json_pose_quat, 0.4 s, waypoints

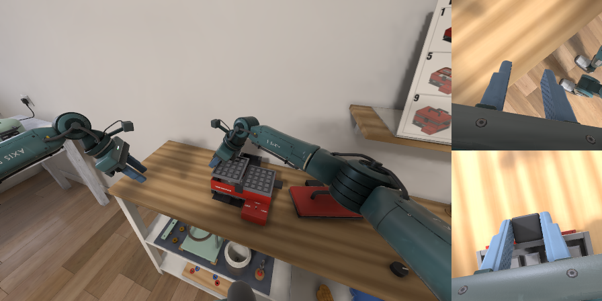R 615 86 113, 21 52 -83, 95 -29 6, 31. L 485 296 156, 19 -45 -87, -92 -39 0, 36. Base. Head 4 36. Camera 117 6 523, 81 6 -58, 7 -100 0
{"right": {"position": [0.615, 0.086, 0.113], "rotation": [0.150, -0.763, -0.576, -0.252], "gripper": 0.031}, "left": {"position": [0.485, 0.296, 0.156], "rotation": [0.140, 0.806, -0.534, 0.212], "gripper": 0.036}, "base": [0.000, 0.000, 0.000], "head": [0.073, 0.621]}

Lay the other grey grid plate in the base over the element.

{"right": {"position": [0.614, 0.088, 0.105], "rotation": [0.146, -0.761, -0.578, -0.255], "gripper": 0.000}, "left": {"position": [0.485, 0.296, 0.157]}, "head": [0.073, 0.624]}
